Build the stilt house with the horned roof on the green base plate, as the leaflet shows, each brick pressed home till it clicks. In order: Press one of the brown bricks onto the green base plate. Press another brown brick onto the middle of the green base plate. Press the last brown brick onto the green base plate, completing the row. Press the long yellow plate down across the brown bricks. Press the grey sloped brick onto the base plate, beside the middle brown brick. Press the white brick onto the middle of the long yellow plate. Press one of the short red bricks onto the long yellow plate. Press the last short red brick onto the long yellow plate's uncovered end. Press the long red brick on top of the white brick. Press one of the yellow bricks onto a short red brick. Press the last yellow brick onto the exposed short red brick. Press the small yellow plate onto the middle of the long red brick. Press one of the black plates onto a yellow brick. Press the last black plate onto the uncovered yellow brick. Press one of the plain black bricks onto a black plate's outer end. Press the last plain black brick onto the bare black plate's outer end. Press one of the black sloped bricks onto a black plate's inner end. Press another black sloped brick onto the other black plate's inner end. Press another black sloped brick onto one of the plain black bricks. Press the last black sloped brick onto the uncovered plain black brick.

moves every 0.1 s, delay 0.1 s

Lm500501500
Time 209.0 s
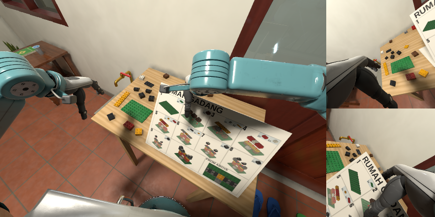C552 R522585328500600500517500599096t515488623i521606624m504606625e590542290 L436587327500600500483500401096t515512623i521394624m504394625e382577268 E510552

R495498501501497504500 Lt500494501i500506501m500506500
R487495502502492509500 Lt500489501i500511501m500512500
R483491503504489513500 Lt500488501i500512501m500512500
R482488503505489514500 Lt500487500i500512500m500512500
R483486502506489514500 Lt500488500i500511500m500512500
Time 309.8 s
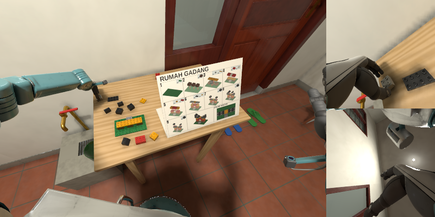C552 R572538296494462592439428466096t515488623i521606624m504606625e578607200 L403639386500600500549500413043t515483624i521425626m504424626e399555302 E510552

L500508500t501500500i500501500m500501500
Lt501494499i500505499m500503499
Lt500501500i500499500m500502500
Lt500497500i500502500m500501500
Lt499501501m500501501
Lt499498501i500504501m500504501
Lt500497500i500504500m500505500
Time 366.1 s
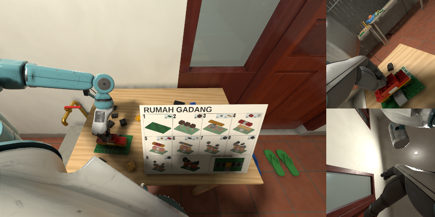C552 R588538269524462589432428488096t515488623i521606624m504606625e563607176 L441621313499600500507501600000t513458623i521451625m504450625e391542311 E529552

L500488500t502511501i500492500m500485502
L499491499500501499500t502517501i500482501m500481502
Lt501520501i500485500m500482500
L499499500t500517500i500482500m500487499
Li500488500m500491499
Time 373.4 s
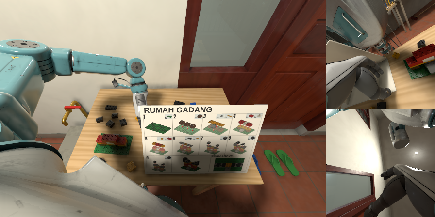C552 R588538269524462589432428488096t515488623i521606624m504606625e562607176 L480618329499600500468500595046t515483624i521423625m505423625e413546328 E529552

L549506519e547508514
L549507519e550509511
L548509518e550511506
L541510515e545509503
L532510512
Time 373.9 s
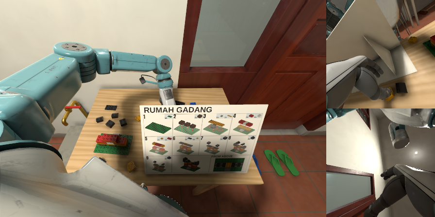C552 R588538269524462589432428488096t515488623i521606624m504606625e562607176 L506621338499600499463501593046t515483624i521423625m504423625e438551334 E529552

L518506507
L506502502501500499500
hold
hold
L499515501
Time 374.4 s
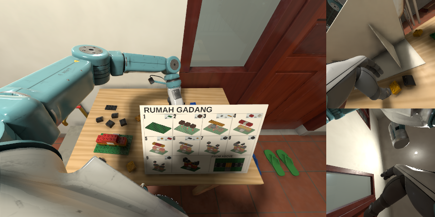C552 R588538269524462589432428488096t515488623i521606624m504606625e563607176 L513623341500600500463500593046t515483624i521423625m505423625e449553334 E529552

L499529501
L499535500
L499532500t500497500i500502500m500503500
L499525500i500501500m500501500
L500517501t501491499i500505499m500503499
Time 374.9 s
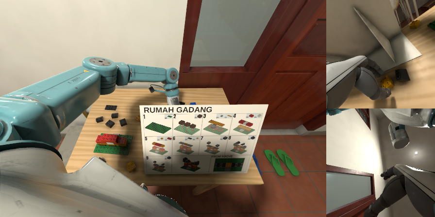C552 R588538269524462589432428488096t515488623i521606624m504606625e562607176 L512638341500600500463500593044t515482624i521424625m505424625e452560332 E529552

L500509501t501500500i500500501m499500500
Lt500494500i500504500m500503500
Lt500502501i500501501m500501501
Lt500497500i500503500m500501500
Lt500491498i500507499m500504499
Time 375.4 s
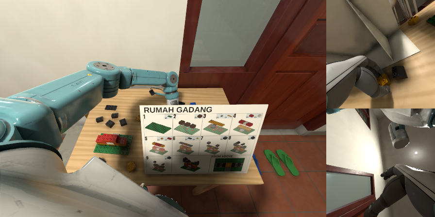C552 R588538269524462589432428488096t515488623i521606624m504606625e562607176 L512641341500600500463500593036t515478624i521427626m504426626e454563331 E529552

Lt500496500i500505500m500505500
Lt500498500i500505500m500505500
Lt500501500i500501500m500499500
Lt501492498i500505498m500500499
Lt501484496i500509498m500503499
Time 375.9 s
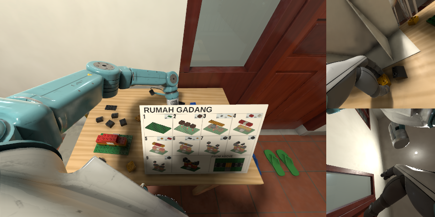C552 R588538269524462589432428488096t515488623i521606624m504606625e562607176 L512641341500600500463500593030t515475624i521431626m504430625e454563331 E529552

Lt502481495i499511497m500506498
Lt502483495
Lt502483495i499513496m500507498
hold
hold
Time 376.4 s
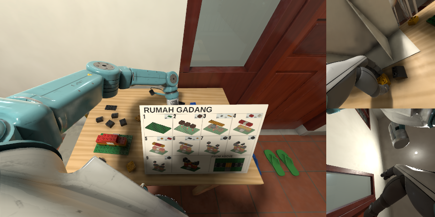C552 R588538269524462589432428488096t515488623i521606624m504606625e562607176 L512641341500600500463500593027t515472624i521432625m504430625e454563331 E529552

L498489504500501500500t502478493i500516496m500507498e498490503
L493476508500503500500t502476492i500516495
L483469514501505500500i499517495m500508498
L472468516500507500500
L463470513500507500500
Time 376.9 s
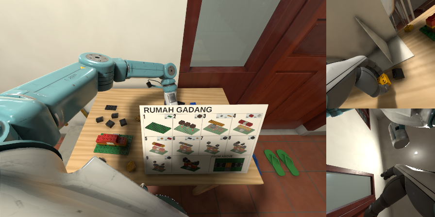C552 R588538269524462589432428488096t515488623i521606624m504606625e562607176 L507631346500600501468499595026t515472624i521432625m504431625e450558333 E529552

L457474505500507500500e464481503
L453480497500508500500e459482500
L452484491499508501500
L452488486499508501500
L453490482500508500500
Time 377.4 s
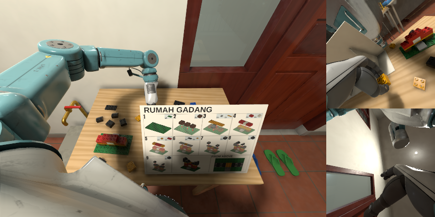C552 R588538269524462589432428488096t515488623i521606624m504606625e562607176 L483619345500600500482500598026t515472624i520432625m504431625e431549333 E529552

L454494477500508500500
L456496474499507501500
L459499470499507501500e462491481
L462501466499508500500
L469503460499508500500
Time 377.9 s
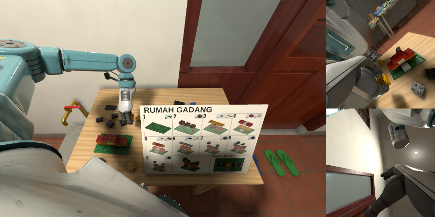C552 R588538269524462589432428488096t515488623i521606624m504606625e562607176 L460617332500600501496499600026t515472624i520432625m504431625e408545325 E529552

L478506458499507501500
L490510463500506501500
L500511472500504500500
L503507485499502500500
hold
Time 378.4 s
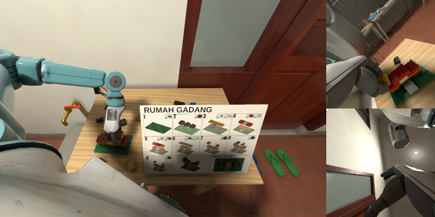C552 R588538269524462589432428488096t515488623i521606624m504606625e562607176 L453621313500600501507499600026t515472624i520432625m504431625e397545318 E529552

L500501499
hold
hold
L500504501500501500500
L501509501
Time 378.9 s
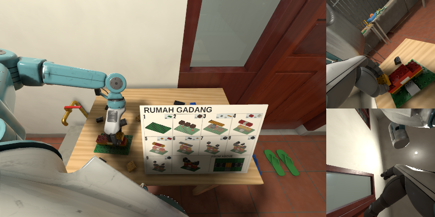C552 R588538269524462589432428488096t515488623i521606624m504606625e562607176 L453622313500600500507500600026t515472624i520432625m504431625e398545318 E529552

L500511500500501500500
L499511500
L499508500
L500505500
hold
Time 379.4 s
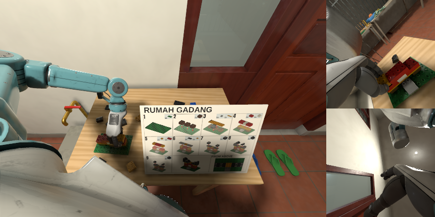C552 R588538269524462589432428488096t515488623i521606624m504606625e562607176 L453627313500600500508500600026t515472624i520432625m504431625e399547319 E529552

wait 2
L500501500
L500504500
L500506500
L500507500
L500508500t501476492
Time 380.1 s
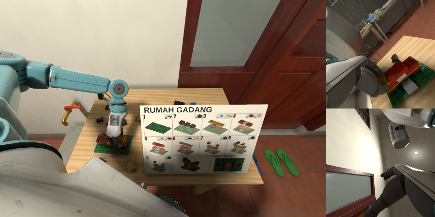C552 R588538269524462589432428488096t515488623i521606624m504606625e562607176 L453628313500600500508500600026t515472624i520432625m503431625e400547319 E529552

hold
hold
L499506500
hold
L500506500
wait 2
L500499500t500488497i500508498m501504499
L500498500t501500500i500501500m500501500
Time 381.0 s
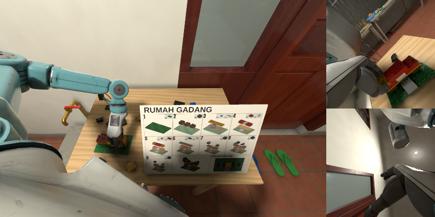C552 R588538269524462589432428488096t515488623i521606624m504606625e562607176 L453629313500600500508500600026t515472624i520432625m504431625e400548319 E529552

Lt500501500i500499500m500499500
L500499500t500501500i500498500m500498500
Lt500501500i500498500m500498500
L500497500t500502500i500497500m500497500
L499488500t500508500i500493500m500493500
L499478500i500494500m500495500
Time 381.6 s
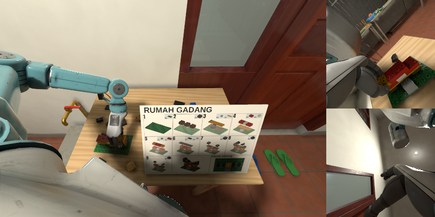C552 R588538269524462589432428488096t515488623i521606624m504606625e562607176 L453628313500600500508500600032t515476624i520429625m504428625e399547319 E529552

L500472500
L500473500m500499500
L500483500
Li501500500
hold
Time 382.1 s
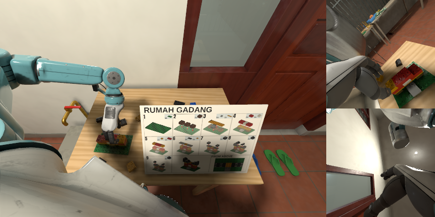C552 R588538269524462589432428488096t515488623i521606624m504606625e562607176 L453616313500600500508500600045t515483624i521423625m504423625e396544317 E529552

hold
B497502500
B489506500
B478512501
B466518501
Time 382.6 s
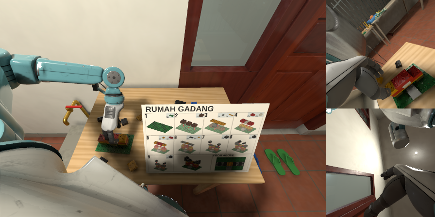C552 R588538269524462589432428488096t515488623i521606624m504606625e562607176 L452616313500600500508500600045t515483624i521423625m504423625e396544316 E529552

B457523502
B451527502
B448529502
B447529502
B449528502
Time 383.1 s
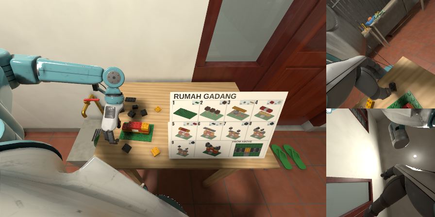C552 R588538269524462589432428488096t515488623i521606624m504606625e562607176 L453616313500600500508500600045t515483624i521423625m504423625e396544317 E529552

B454525501
B462521501
B472515501
B483509501
hold
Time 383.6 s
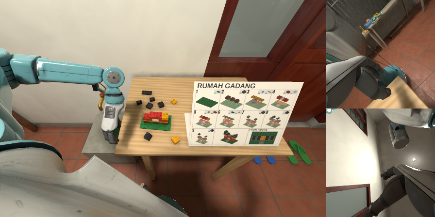C552 R589538269524462589432428488096t515488623i521606624m504606625e564607177 L453616313500600500508500600045t515483624i521423625m504423625e398544318 E529552

hold
hold
hold
hold
hold
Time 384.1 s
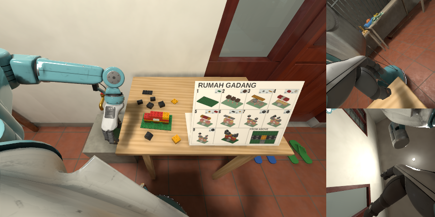C552 R588538269524462589432428488096t515488623i521606624m504606625e562607176 L453616313500600500508500600045t515483624i521423625m504423625e396544317 E529552

hold
L500484504500493500500
L500467509500487500500
L501458512500483500500
L503456512500481500500
L505454513500480500500
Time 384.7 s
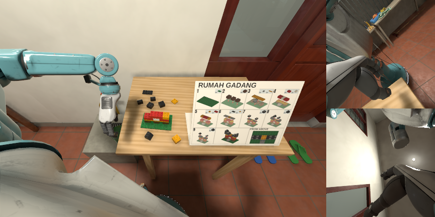C552 R588538269524462589432428488096t515488623i521606624m504606625e562607176 L453602317500600500489500599045t515483624i521423625m504423625e391540312 E529552

L507454514500481500500
L509454514500481500500
L512455513499480500500
L515456513499480500500
L519457513500481500500
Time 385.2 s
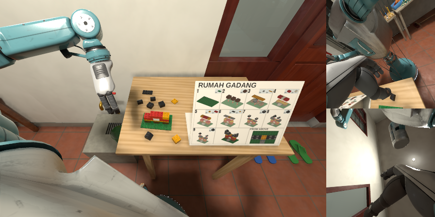C552 R588538269524462589432428488096t515488623i521606624m504606625e562607176 L457580323500600500457500590045t515483624i521423625m504423625e390536311 E529552

L523459513500481500500e510487511
L527462513500481500500
L532467512500480500500
L537474511500480500500
L542484509500481499500
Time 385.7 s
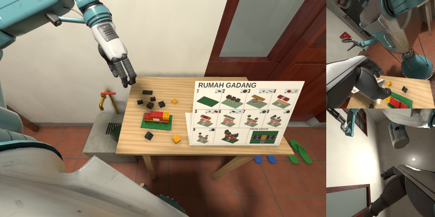C552 R588538269524462589432428488096t515488623i521606624m504606625e562607176 L470559330500600500428500570045t515483624i521423625m504423625e396530317 E529552

L545494506500481499500
L545507502500480500500
L543518499500480500500
L538529497501481499500
L533535495501481499500e510504506
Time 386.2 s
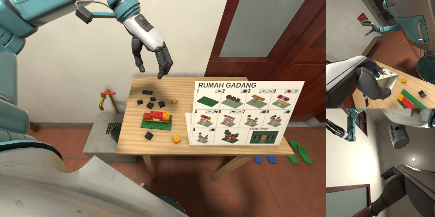C552 R588538269524462589432428488096t515488623i521606624m504606625e562607176 L493558333499600499408499540045t515483624i521423625m504423625e407528324 E529552

L528540493500481499500e508505505
L524543491500480499500e509507505
L520545491500480500500e507508505
L517546490501481500500
L513548489501481500500
